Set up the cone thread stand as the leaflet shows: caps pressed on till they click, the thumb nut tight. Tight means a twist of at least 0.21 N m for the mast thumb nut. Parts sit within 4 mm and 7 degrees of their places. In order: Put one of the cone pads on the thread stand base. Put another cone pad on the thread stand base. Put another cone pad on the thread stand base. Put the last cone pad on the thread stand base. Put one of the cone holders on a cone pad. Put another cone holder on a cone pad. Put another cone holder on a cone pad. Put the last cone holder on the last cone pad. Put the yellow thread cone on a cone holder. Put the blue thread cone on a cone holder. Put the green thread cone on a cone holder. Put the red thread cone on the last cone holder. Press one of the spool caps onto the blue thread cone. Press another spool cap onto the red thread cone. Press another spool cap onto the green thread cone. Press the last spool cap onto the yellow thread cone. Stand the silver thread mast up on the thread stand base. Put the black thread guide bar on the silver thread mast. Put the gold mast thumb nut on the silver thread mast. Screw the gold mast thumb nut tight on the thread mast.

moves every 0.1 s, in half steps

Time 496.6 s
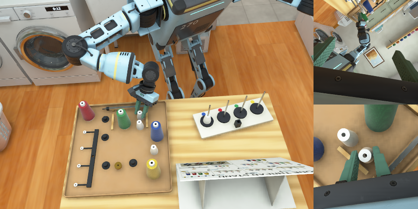C556 R462744402471587459419500559027e405678439 L629674415409538485480427434110e649673491

R500492500
R500478500
R500466500
R500466500
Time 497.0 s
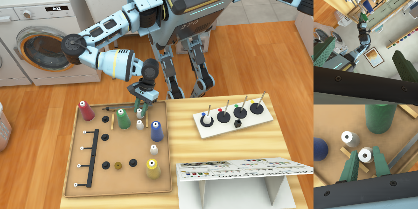C556 R462739402471587459419500559027e404677440 L629674415409538485480427434110e649673491

R500474500
hold
hold
hold
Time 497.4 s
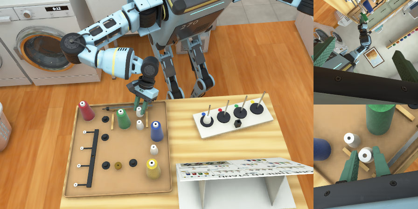C556 R462737402471587460419500559027e404676440 L629674415409538485480427434110e649673491

R525488492500494500500
R553476486500488500500
R576468480500482502500
R588464477500478502500
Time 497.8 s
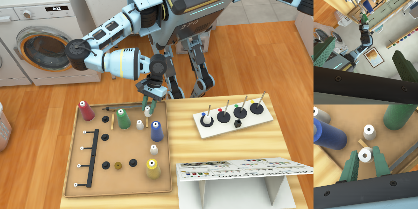C556 R474732399475587457414500550027e410677432 L629674415409538485480427434110e649673491

R594460475500476500500e565494435
R594460477500476500500e571488439
R594458481500476500500e572488445
R597458486498474500500e576488450
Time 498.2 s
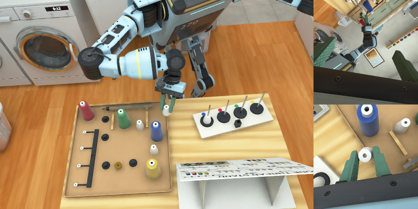C556 R495723394483587453406500534027e426676419 L629674415409538485480427434110e649673491

R597458492498474500500e576486456
R596458498500476500500e577484460
R598458504500476500500e579480464
R595460511500476500500e579470470
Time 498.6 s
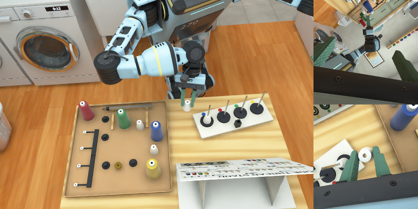C556 R516714394492587451401499516027e443672410 L629674415409538485480427434110e649673491

R595458515500476498500e574458478
R593460521500476500500e577458484
R592458525500476500500e577444490
R592462527500476500500e579452496
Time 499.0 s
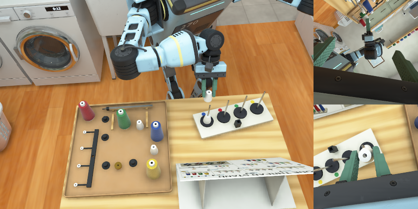C556 R537705399501587450400499497027e460662406 L629674415409538485480427434110e649673491

R592468529500474500500e574472498
R588476527500474498500e570480501
R561506519500476500500
R531530510500482500500
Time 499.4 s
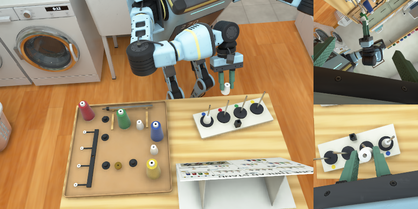C556 R553703404510587451402499479027e475658406 L629674415409538485481427434110e649673491

R510526503500490498500
R502510500
hold
hold
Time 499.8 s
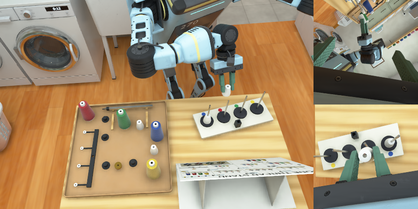C556 R553705404512587451403500477027e475660405 L629674415409538485480427434110e649673491

R506500480
R511504465502500498500
R509512467
R506518478
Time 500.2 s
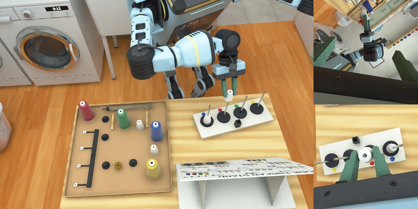C556 R555707398512587452403501477027e474661405 L629674415409538485480427434110e649673491

R503522490
R502524498
R500540500
R500560500
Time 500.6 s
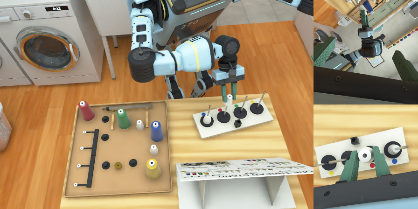C556 R555714398513587452403501477027e474665405 L629674415409538485480427434110e649673491

R500580500
R500590500e502542498
R500586500e500538498
R500574500500498498500e500536500
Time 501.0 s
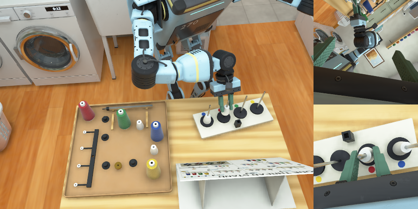C556 R555732397512587452403501477027e475674404 L629674415409538485480427434110e649673491

R500556500
R500536500
R498520500
R500506500
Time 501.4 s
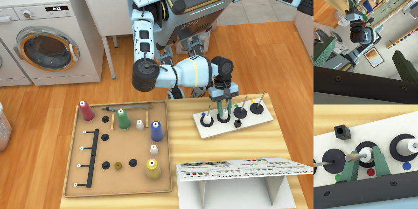C556 R555739398513587452403502476027e475678404 L629674415409538485480427434110e649673491

hold
hold
R500502500502500500519
hold
hold
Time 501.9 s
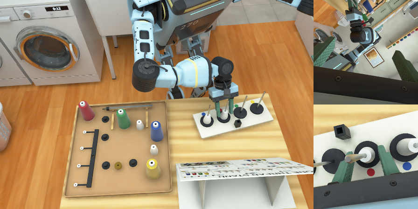C556 R555740398513587453403502476046e475679404 L629674415409538485481427434110e649673491

hold
R497486510
R492464527
R491436533
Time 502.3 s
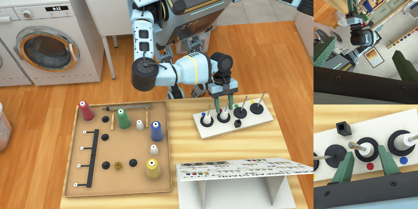C556 R554734401513587453403502476046e475677404 L629674415409538485480427434110e649673491

R494412524498502502500
R485400511498504504505e498438502
R468402499498506502500
R441430489500512502500
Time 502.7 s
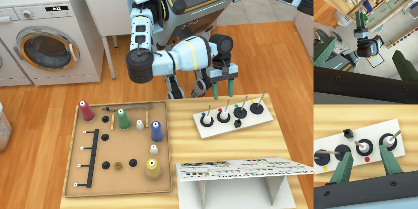C556 R549714403511586451402501480051e472666405 L629674415409538485481427434110e649673491

R409474485500518502497
R393504482500522500500
R389518481500522500500e402510516
R389520481500522500500e404508525
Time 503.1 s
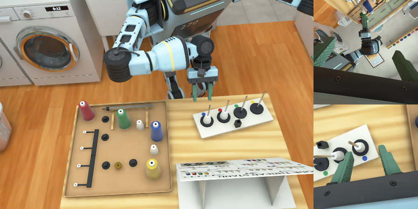C556 R526715399503586450400500495048e453666407 L629674415409538485481427434110e649673491

R389520483500524500500
R389520483502524500500
R391520483502522500500
R389520483500522502500
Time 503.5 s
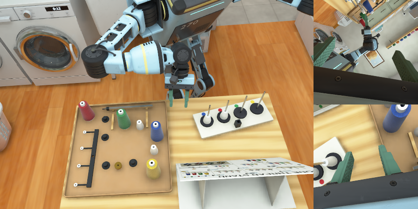C556 R502719396494587450401501512048e431670415 L629674415409538485481427434110e649673491

R389520483500522502500
R389520483500522500500
R389522483500524500500
R393522484500524500500
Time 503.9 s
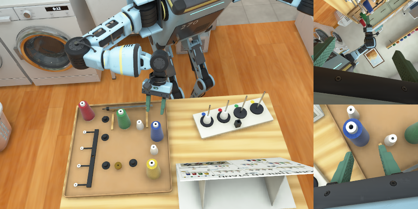C556 R477723392485587452404500529048e412673430 L629674415409538485481427434110e649673491

R395528484500524500500
R415538487500522500500
R446550494500518502500
R476542498500512502500
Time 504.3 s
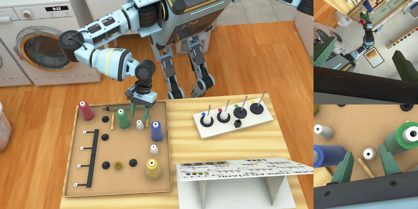C556 R462732390478587455410500543048e403675442 L629674415409538485480427434110e649673491

R494522500
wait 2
R500498500
hold
R500504498
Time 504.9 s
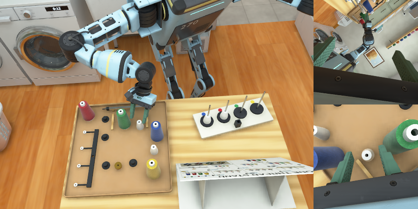C556 R461734390477586455410500544048e403675441 L629674415409538485480427434110e649673491

R500522500
R500542500
R500550500500500498500
R500544500
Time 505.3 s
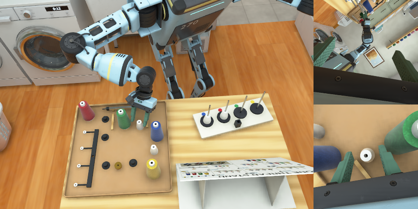C556 R461741390478587455410500544048e404676440 L629674415409538485480427434110e649673491

R500526500500500500500
hold
hold
R500498500500500500460
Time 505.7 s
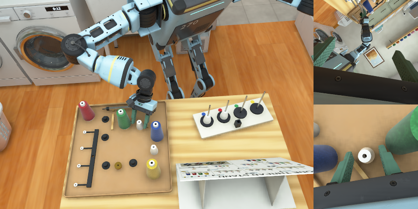C556 R461744390478587455410500544048e404677440 L629674415409538485480427434110e649673491

R500498500500500500460
R500500500500500500460
hold
R500498500
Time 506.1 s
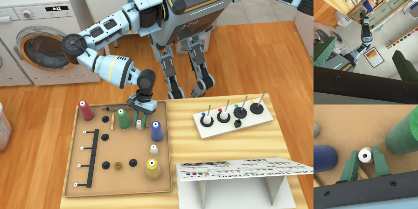C556 R461744390478587455410500544027e404677440 L629674415409538485480427434110e649673491

R500484500
R500470500
R500466500
R500470500
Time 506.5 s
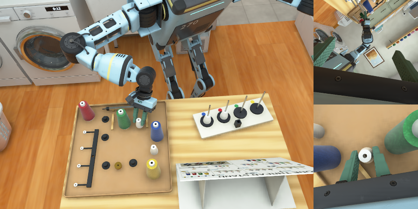C556 R462739390478587455410500544027e404676441 L629674415409538485480427434110e649673491

R498482500
hold
R500500500
hold
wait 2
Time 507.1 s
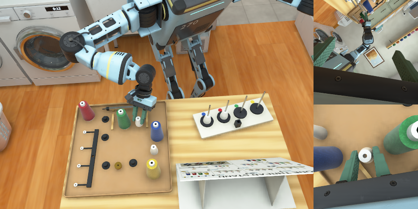C556 R461737390478587455410500544027e403675441 L629674415409538485480427434110e649673491

R528492504500494500500
R556484508500490500500
R579476512500486500500
R593472515500484500500
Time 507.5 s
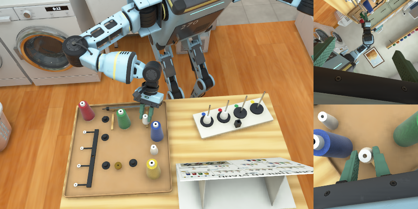C556 R472734391481587454408500538027e408676434 L629674415409538485480427434110e649673491

R599470518500482500500
R601470518500482500500e576496432
R601472518500482500500
R599472516500482500500
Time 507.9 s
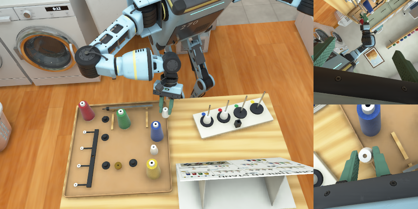C556 R494728395487587452403500525027e424676420 L629674415409538485480427434110e649673491

R599472518500482500500
R601470518500482500500
R599472518500482500500e593484461
R599472518498482500500e593480467
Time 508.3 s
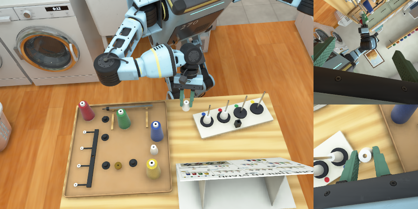C556 R515721399494587451401500512027e444675409 L629674415409538485480427434110e649673491

R599472518498482500500e594480473
R599472518500482500500e594464481
R599470518500482500500e591456489
R599472518500480498500
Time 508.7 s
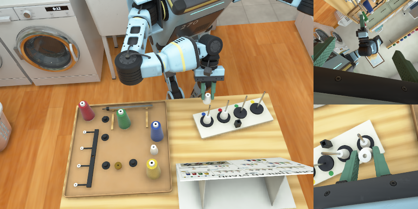C556 R537715403500586450400499499027e465667405 L629673415409538485480427435110e649673491

R599472518500480498500
R599470518500482500500
R599472518500482500500
R597472518500482500500
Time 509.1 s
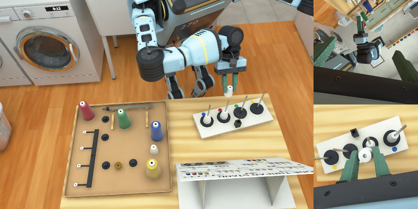C556 R559709407507587451401500485027e484664406 L629674415409538485480427434110e649673491

R581476514498486498500e565480515
R559482513498490498500
R532490506
R510498501500496500500
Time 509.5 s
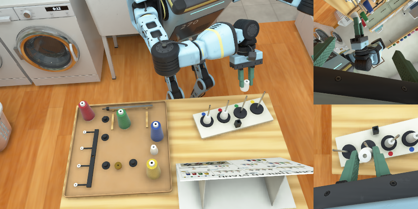C556 R572705409511587451403500477027e495661408 L629674415409538485480427434110e649673491

R500500500500498500500
hold
R500502496
R504502480
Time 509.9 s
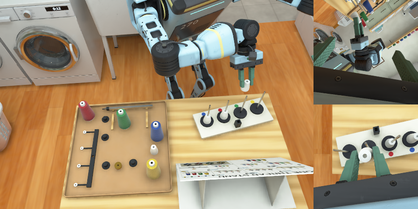C556 R573705409512587451403500476027e495661408 L629674415409538485480427434110e649673491

R507504464502500498500
R507512464
R506518476502500498500
R503520488
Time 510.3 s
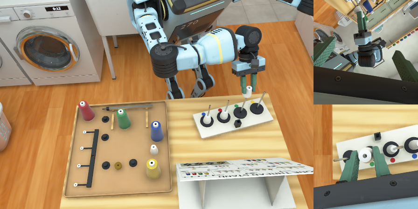C556 R574707403513587453403501476027e494663408 L629674415409538485480427434110e649673491

R500524496
R500542500
R500560500
R500580500
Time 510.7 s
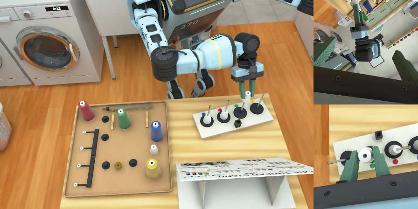C556 R574716402513587453403501476027e494668407 L629674415409538485480427434110e649673491

R498590500
R498586500
R500574500e504534502
R500556500
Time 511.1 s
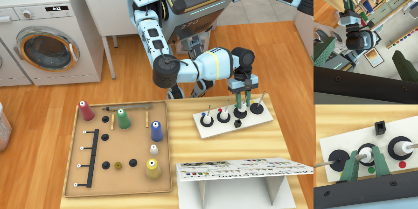C556 R574734402513587453403501477027e494678407 L629674415409538485480427434110e649673491

R500538500
R500518500
hold
hold
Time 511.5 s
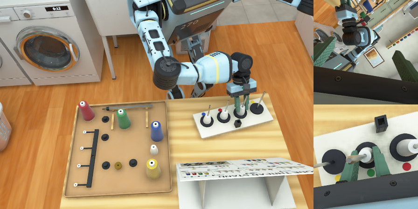C556 R574739402513587453403501477027e494680408 L629674415409538485480427434110e649673491

R500502500500500500519
hold
hold
hold
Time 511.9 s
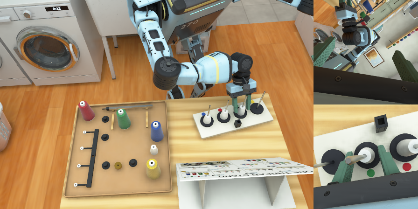C556 R574740402513587453403501477046e494681408 L629674415409538485480427434110e649673491

R497486510500498500500
R492464529
R491436533500492500500
R496410524498482502500
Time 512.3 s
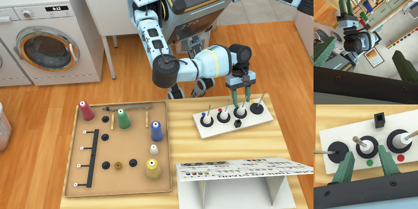C556 R573729407515587453404501472046e493677407 L629674415409538485481427434110e649673491

R492398505498474502505
R483402489500468502500e452438492
R463428465500466502500e425456490
R440462445500466502497
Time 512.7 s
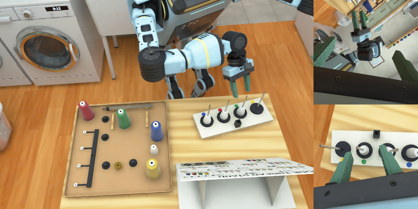C556 R567711403525586456414500450051e483665405 L629674415409538485481427434110e649673491

R423492434502468500500
R419504429502468500500
R419508431500470500500
R417510433500470500500
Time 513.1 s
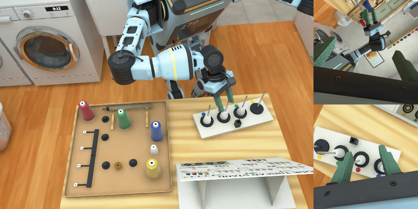C556 R549712388535586464428500431048e457668406 L629674415409538485481427434110e649673491

R413510437502470500500e396510528
R410508439500470500500e405508533
R408508445500470500500e411508537
R406510450500468500500
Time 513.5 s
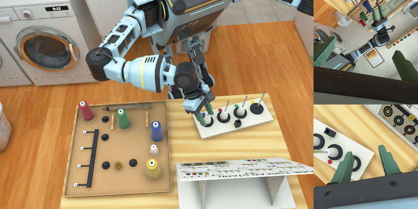C556 R529714376542586473445500416048e436671413 L629674415409538485481427434110e649673491

R401510456500468502500
R399510462500470502500
R398508466500470500500
R396510470502470500500
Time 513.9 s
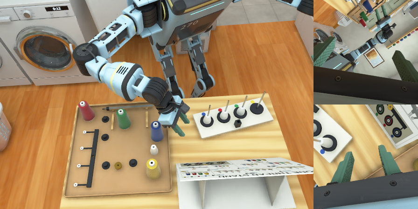C556 R507716367547586483466500406048e421673422 L629674415409538485481427434110e649673491

R394510472502468500500
R394514474500468500500
R402528476500466502500
R415552483500464502500e491502507
